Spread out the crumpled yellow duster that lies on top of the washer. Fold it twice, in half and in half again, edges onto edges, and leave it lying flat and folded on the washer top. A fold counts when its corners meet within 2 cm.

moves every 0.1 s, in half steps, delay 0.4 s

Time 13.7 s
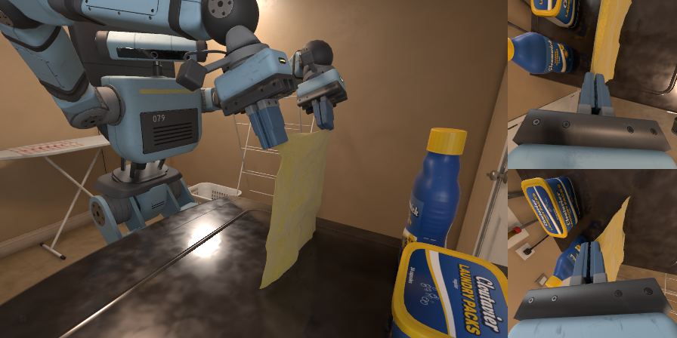C517 R509520342535591479422541547002e398465383 L538520393505579439422541547002e515504516

R457518527 L457518525500500498500
R439532538499500496500e431490488 L439532538499500496500
R432548543499500496500e427496487 L432548541497500497500
R441568535497500497500e442502490 L441568535497500497500
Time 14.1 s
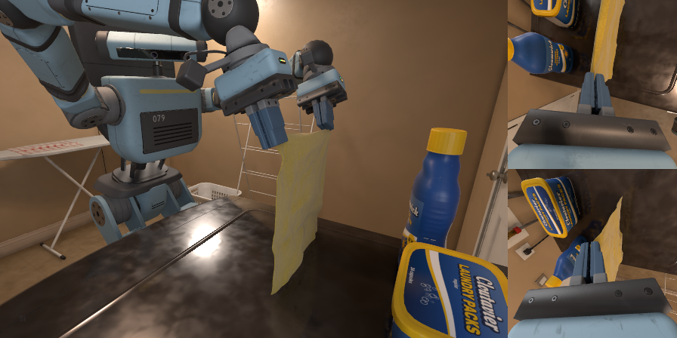C517 R509520342535591479422541547002e398465383 L538520393505579439422541547002e515504516

R453582528497500497500 L451582528499500496500
R459590525499500496500 L459590525499500496500
R459588525499500496500 L459588525497502495500
R455584527497500495500 L455586527497502495500
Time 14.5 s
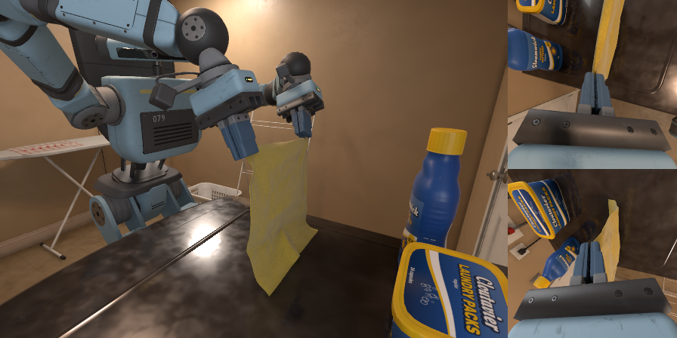C517 R497527350537590478423543546002e384463381 L526527400507578438422543546002e525507527

R453582528497500495500 L451584528497500495500
R450578531497500495500e484506494 L450578531496500493500
R443574535497500495500e475510492 L445574534496500493500
R433562539496500493500e458518488 L435562539496500493500
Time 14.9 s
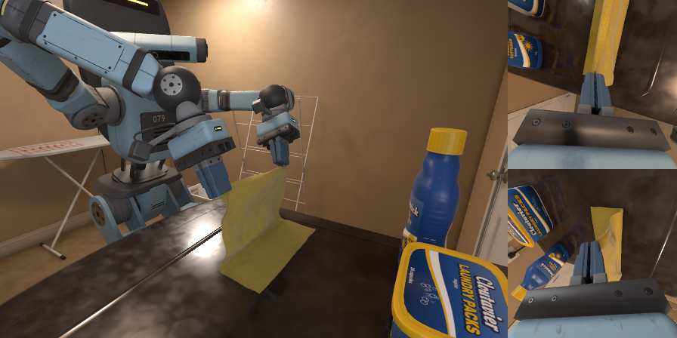C517 R487546356540588476424547545002e377465379 L516546406509576436424547545002e530515534

R428550542496500493500 L428552542496500493500
R430542542497500495500 L430540542496500493500
R437536538497500495500 L435532539499500494500
R445532534497500495500 L444526532499500496500
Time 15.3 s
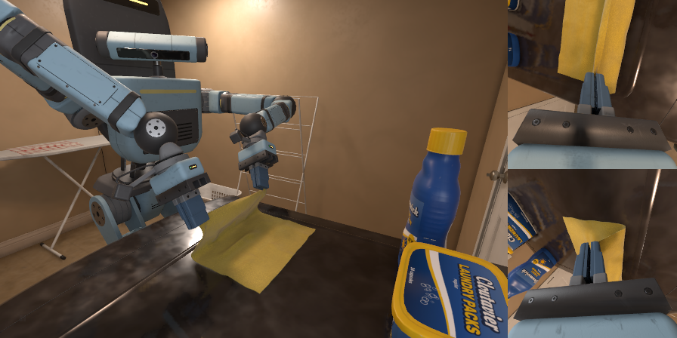C517 R475564363544586474427552544002e373466378 L505564413513574434427552544002e532522537

R450528531 L448522529
R455524527 L453518528500500498500
R465518523500500498500 L463512524
R479512514 L481506513500500498500
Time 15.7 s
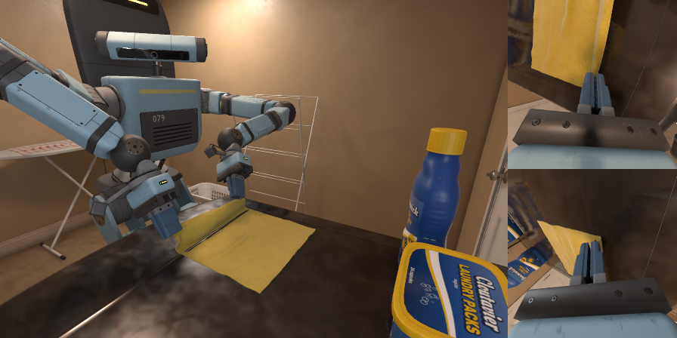C517 R460574372549582471429557542002e358475374 L490573422517571432429557542002e533528539

hold
L500502500
hold
L500500500
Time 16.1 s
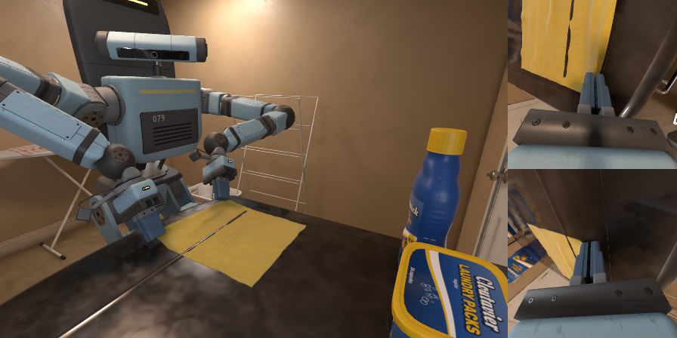C517 R450579378550581470431559542002e346485372 L480577428518570431430559542002e532531538

hold
R500500500500500500515 L500498500500500500515
R498496500 L500494500
R496490501498500500521e497488505 L498490500500500500523
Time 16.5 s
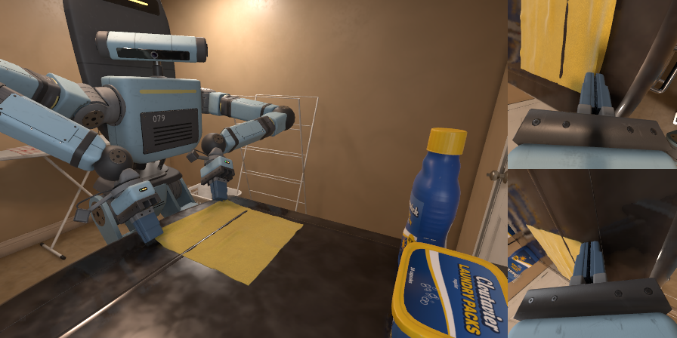C517 R449580379551581470431559542002e345486372 L479578428518570431431559542002e532532538

R494486501 L495488503
R491484506 L491484506
R486472510 L486470510
R482460511500500500503 L482458511500500500504
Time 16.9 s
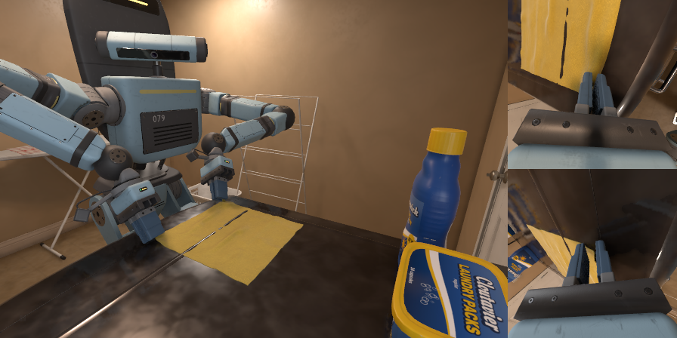C517 R449579379551581470431559542017e345486372 L479577428518570431431559542016e532531538

R484456510 L483456508
R489462507 L487462507
R495478503 L495480503
L500496500
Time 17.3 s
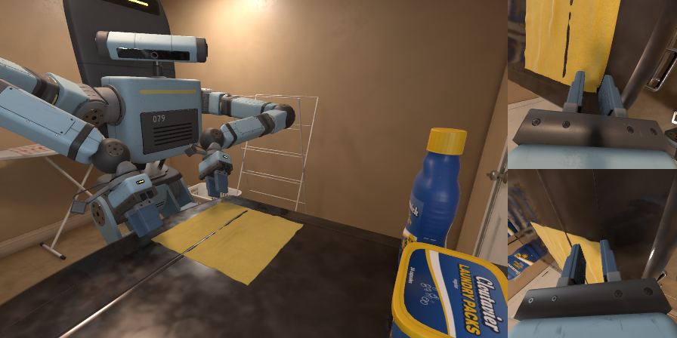C517 R447575380550581470430559541025e341483374 L477573429518570431430559542025e532529538

hold
hold
hold
hold
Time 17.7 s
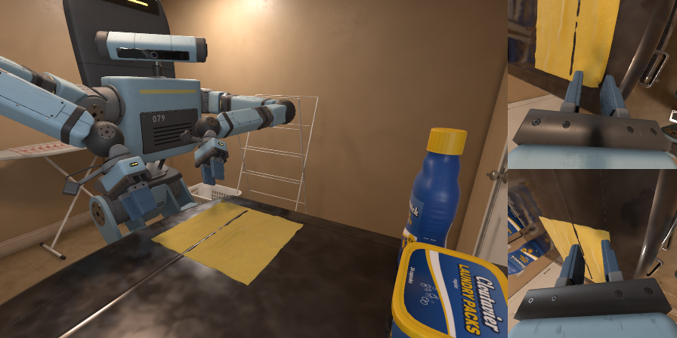C517 R444567381551581470431559541028e336479377 L474565431518570431431559541029e532525537

L500500500
R502500500
hold
hold
R522496488509498504500 L519496487501500506500e503494505
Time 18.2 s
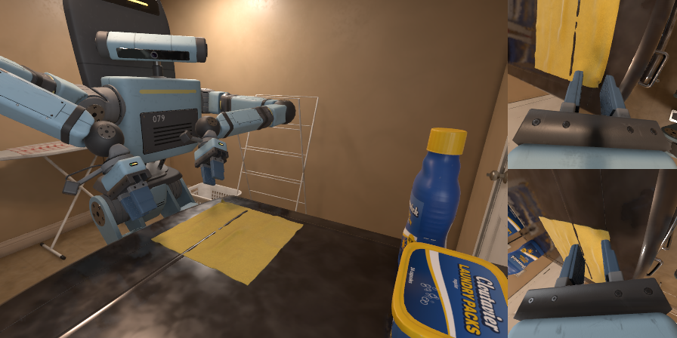C517 R444567381550581470431559541028e336479377 L474565431518570431431559542029e532525537

R544492477516496508500 L543494473505500513500e507492511
R566492465521496511500 L569492462511500518500
R580488458528496512500e587466501 L580492456512500522500
R586484454530494511500e570510485 L581488451512500524500
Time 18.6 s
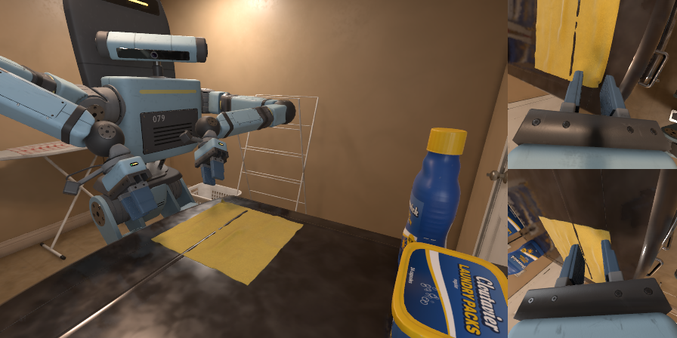C517 R444567381550581470431559541028e336479377 L474565431518570431431559542029e532525537

R581486453530494511500e559540473 L578488450512502524500
R581486453530494511500 L578486450512502524500
R582484455530494513500 L583488451512500524500
R582484455530494513500 L583488453512500524500
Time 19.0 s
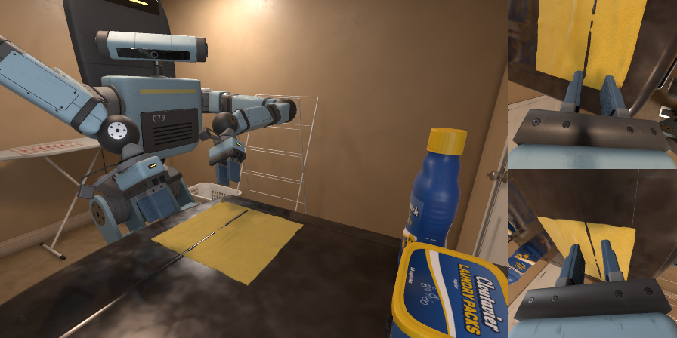C517 R458565374544588485425546548028e354468378 L487563423509576436424546545029e533524539

R582484455530494511500 L581488453512500522497
R582484455530494511500 L579486452512500522500
R578484456528496512500 L577486452512500522500
R564488466523496509500 L563490462511500518500
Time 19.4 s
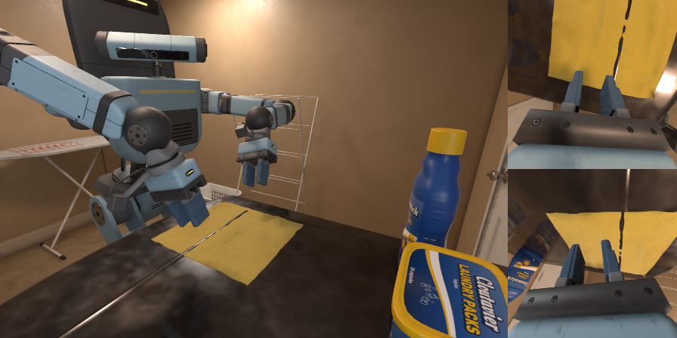C517 R476561364535593507419527552028e369477372 L505560412493582444417527549029e531525536

R545492474516498506500e576522514 L545494473507500511500
R523494486507500502500e543502514 L521496486503498503500
hold
L500498502
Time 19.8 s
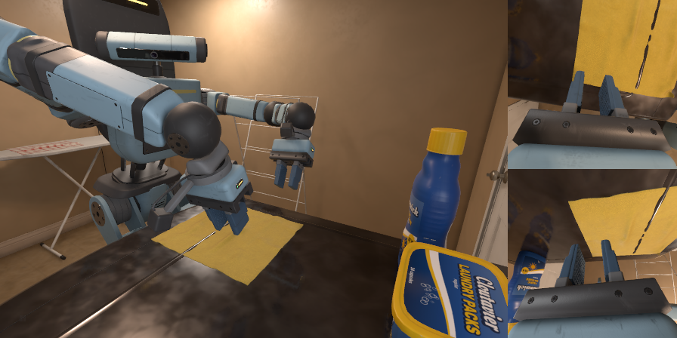C517 R495558355525592530415506552028e392486372 L523558402477585452414507551026e522526523

R500498500500500500500 L502498500500500500500
hold
hold
hold
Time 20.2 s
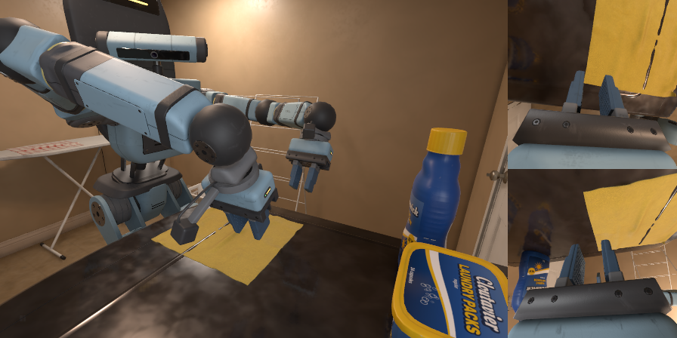C517 R501557351523590538414500552028e403488374 L529557398473585454414500551026e515524516

hold
R498500499 L498500500
hold
hold
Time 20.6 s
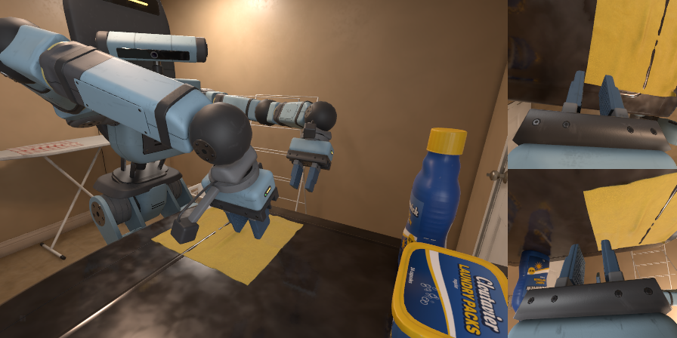C517 R501557351522590538414500552028e403488374 L529557398473585454414500551026e515524515

L500500502
hold
hold
R500504500 L500504500
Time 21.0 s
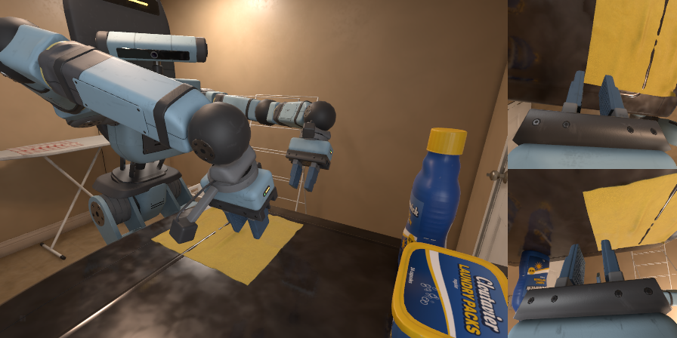C517 R501557351523590538414500552028e402488374 L529557398473585454414500551026e515524516

R500518500e500518500 L500518500e500518498
R500536500e500536500 L500534500e498536499
R500548500e500544500 L501546498e500544498
R502550500e500544500 L501550498e500544500
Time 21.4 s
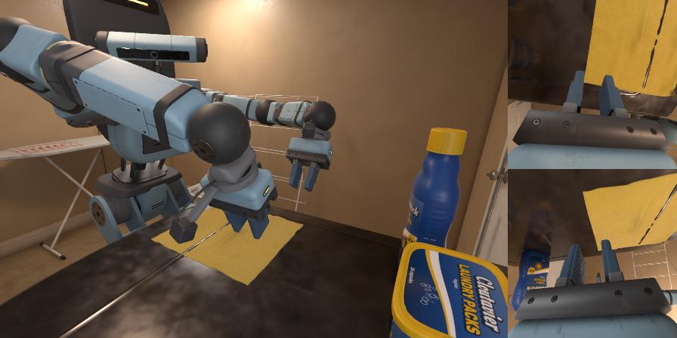C517 R501556351523590538414500552028e402488374 L529557398473585454414500551026e515524516

R500546500e500544500 L500546500e500544500
R500534500e498540500 L498536500e500540500
R500520500e498528500 L500520500e500526500
R500506500
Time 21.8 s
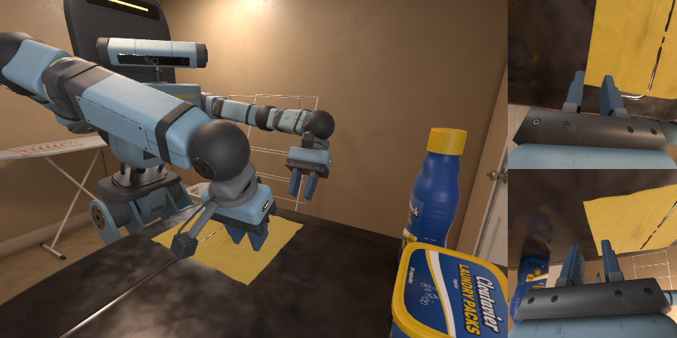C517 R501564351523590538414500552028e402495374 L529564398473585454414500551026e515531516

hold
hold
hold
L500502500
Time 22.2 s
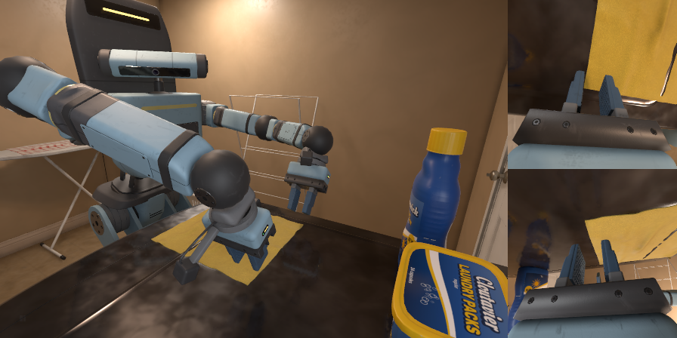C517 R501572351523590538414500552028e402503374 L529572398473585454414500551026e515539516

R499508504 L498506499
R501516514503502503500 L492512494503502503500
R501524514e514498505 L492522492
R501532506e516494508 L495532495
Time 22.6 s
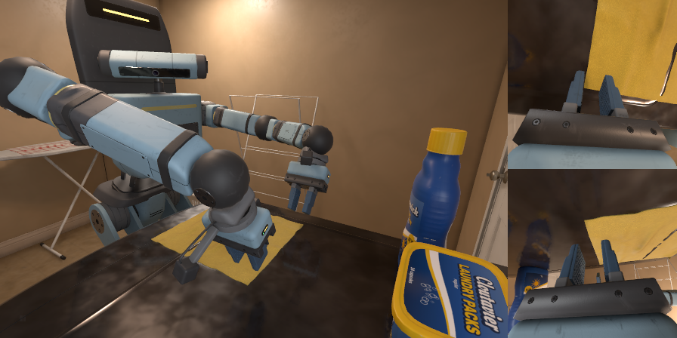C517 R501571351523590538414500552028e402503374 L529571398473585454414500551026e515539516

R500532502500500502500e518498508 L502534500
R500526500e516500506 L502528501
R498516500e509498504 L500516500
R498508500 L498508500
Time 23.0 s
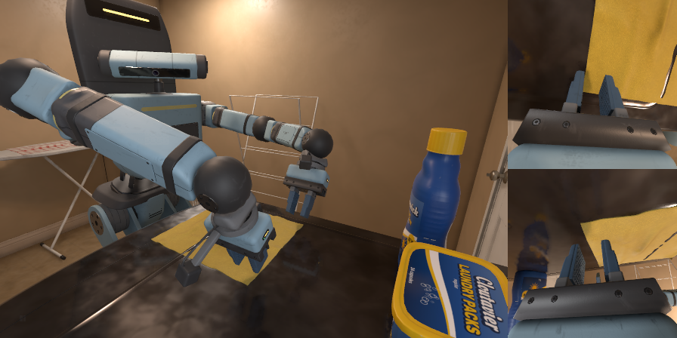C517 R501575353522590539415498552028e404503375 L527574397471585456415498552026e513540513

hold
L502508500500500502500
R501504498500500500472 L501508498500500502475
hold
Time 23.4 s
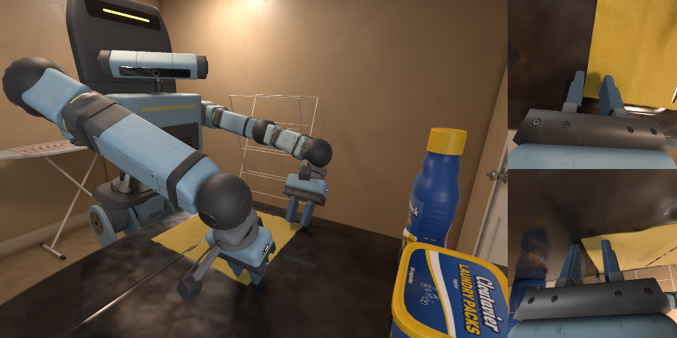C517 R501580354521590539415497552028e407503376 L528579397471585456415498552026e512543513

hold
hold
hold
hold
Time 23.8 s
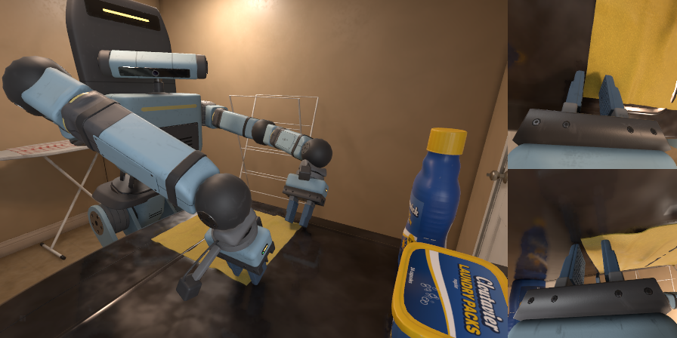C517 R501580354521590539415497552026e407503376 L527579397470585456415497552026e512543513

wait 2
R489486507497500495500 L491490506497500495500
R477466516493500489500 L479472514493500487500
R461446526490500484500 L461450526490500484500
R448436533486500479500 L447440534487502481500
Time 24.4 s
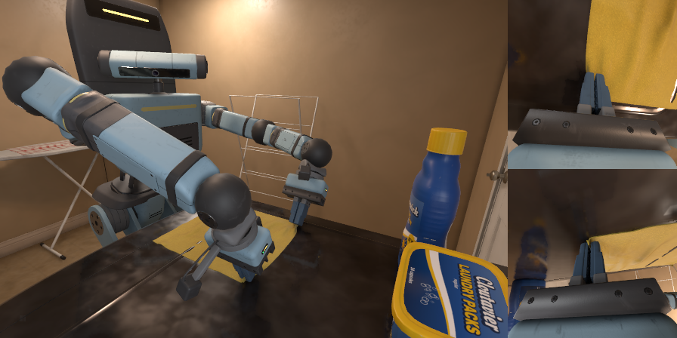C517 R501580354521590539415497552002e407503376 L527579397470585456415497552002e512543513

R439440538486500477500 L441444537486502477500
R437450538486500477500 L439452538486500477500
R438460540486500475500 L438460540486500477500
R436466541486500475500 L434466541484502475500
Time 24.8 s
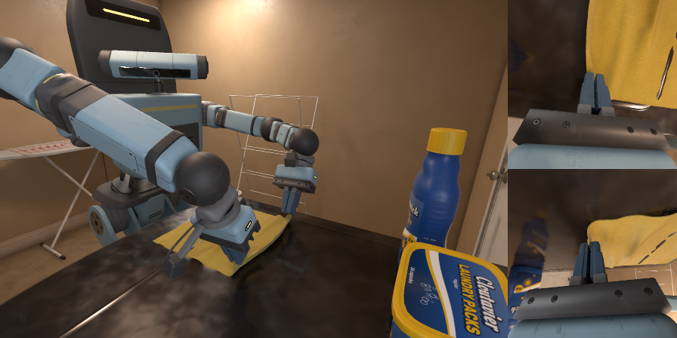C517 R494572358529590533415509552002e396495375 L521572401479584451415509552002e521541522

R436482541484500475500 L434480541483502473500
R438500540483502473500 L437498538483500473500
R441520537483500473500 L443518535484500475500
R445532534486500475500 L447532534486502475500
